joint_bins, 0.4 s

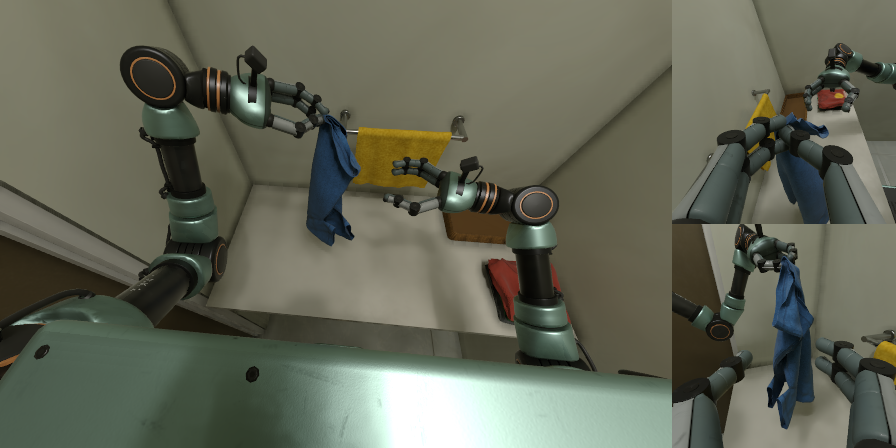R joints 7 26 122 99 -69 38, 460 -91 443, 24 97 -9, 97 -24 3, 69, tips 0 -44 146, 12 43 147, -12 43 147. L joints 38 12 119 76 -98 49, 509 73 550, 29 -88 -38, -93 -16 -33, 0, tips 0 3 144, 12 -6 147, -12 2 142. Torso joints 842. Base. Head 5 57. Camera 124 6 790, 54 5 -84, 9 -100 0

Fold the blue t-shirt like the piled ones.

129 130 128 134 126 131 141 128 128 128 128 128 128 128 128 128 128 128 128 128 128 128 0 128 128 128 128 128 128 128 128 128 128 128 128 128 128 128
